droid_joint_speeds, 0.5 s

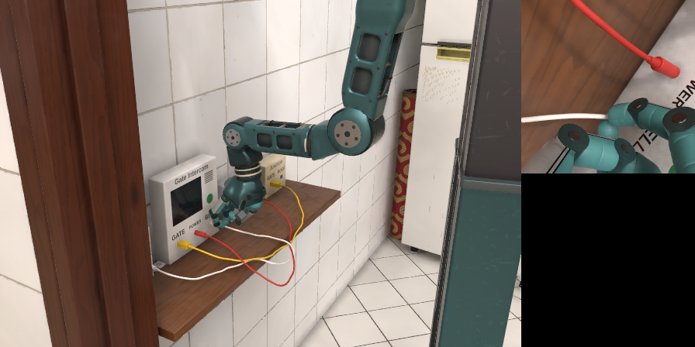R joints 14 1 86 0 -97 1, 426 -84 44, 48 -12 -87, 84 -21 50, 16, tips 0 30 105, 8 5 146, -9 5 149. Torso joints 795. Base. Camera 11 959 611, 28 -89 -36, -96 -29 -1

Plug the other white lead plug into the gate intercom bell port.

[0.00, 0.00, 0.00, 0.00, 0.00, 0.00, 0.84, 0.000, 0.000, 0.001, 0.055, 0.032, 0.022, -0.059, 0.034, 0.025, 0.000, 0.000, 0.000, 0.000]
